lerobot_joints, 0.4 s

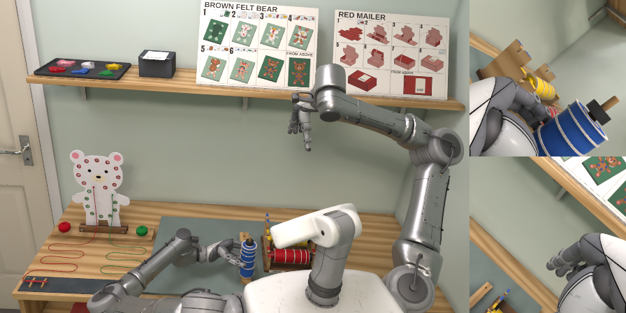R joints 123 59 -62 108 99 -102 78, 533 -90 582, 0 0 -100, 100 0 0, 104, tips 9 -10 133, 25 112 135, 6 113 135, -11 113 131. L joints 40 44 -43 95 140 -49 7, 547 25 113, -64 -77 -7, -77 64 1, 50, tips 13 -17 134, 25 -83 135, 7 -84 136, -11 -44 71. Torso joints 653. Base. Camera -487 322 1058, 87 -19 -46, -18 -98 7
{"right_j1.pos": 123.0, "right_j2.pos": 59.0, "right_j3.pos": -62.0, "right_j4.pos": 107.7, "right_j5.pos": 99.5, "right_j6.pos": -102.1, "right_j7.pos": 78.0, "right_grip.pos": 100, "right_thumb_x.pos": 8.8, "right_thumb_y.pos": -10.0, "right_thumb_z.pos": 133.1, "right_index_x.pos": 24.9, "right_index_y.pos": 112.3, "right_index_z.pos": 134.9, "right_middle_x.pos": 6.5, "right_middle_y.pos": 112.7, "right_middle_z.pos": 135.3, "right_ring_x.pos": -11.4, "right_ring_y.pos": 113.1, "right_ring_z.pos": 131.3, "left_j1.pos": 39.6, "left_j2.pos": 44.1, "left_j3.pos": -42.9, "left_j4.pos": 94.7, "left_j5.pos": 140.2, "left_j6.pos": -48.7, "left_j7.pos": 6.9, "left_grip.pos": 48, "left_thumb_x.pos": 13.1, "left_thumb_y.pos": -17.1, "left_thumb_z.pos": 134.0, "left_index_x.pos": 25.4, "left_index_y.pos": -82.9, "left_index_z.pos": 135.5, "left_middle_x.pos": 6.8, "left_middle_y.pos": -83.6, "left_middle_z.pos": 135.8, "left_ring_x.pos": -10.6, "left_ring_y.pos": -43.6, "left_ring_z.pos": 70.9, "t1.pos": 652.5, "forward.pos": 0.0, "left.pos": 0.0, "turn_left.pos": 0.0}

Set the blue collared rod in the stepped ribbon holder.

{"right_j1.pos": 123.0, "right_j2.pos": 59.0, "right_j3.pos": -62.0, "right_j4.pos": 107.7, "right_j5.pos": 99.5, "right_j6.pos": -102.1, "right_j7.pos": 78.0, "right_grip.pos": 100, "right_thumb_x.pos": 8.8, "right_thumb_y.pos": -9.9, "right_thumb_z.pos": 133.1, "right_index_x.pos": 24.9, "right_index_y.pos": 112.2, "right_index_z.pos": 134.9, "right_middle_x.pos": 6.5, "right_middle_y.pos": 112.7, "right_middle_z.pos": 135.4, "right_ring_x.pos": -11.4, "right_ring_y.pos": 113.0, "right_ring_z.pos": 131.4, "left_j1.pos": 39.6, "left_j2.pos": 44.1, "left_j3.pos": -42.9, "left_j4.pos": 94.7, "left_j5.pos": 140.2, "left_j6.pos": -48.7, "left_j7.pos": 6.9, "left_grip.pos": 32, "left_thumb_x.pos": 14.3, "left_thumb_y.pos": -37.1, "left_thumb_z.pos": 130.9, "left_index_x.pos": 24.5, "left_index_y.pos": -75.1, "left_index_z.pos": 134.3, "left_middle_x.pos": 6.8, "left_middle_y.pos": -75.1, "left_middle_z.pos": 133.1, "left_ring_x.pos": -10.6, "left_ring_y.pos": -43.6, "left_ring_z.pos": 67.9, "t1.pos": 652.5, "forward.pos": -0.2, "left.pos": 0.0, "turn_left.pos": 0.0}
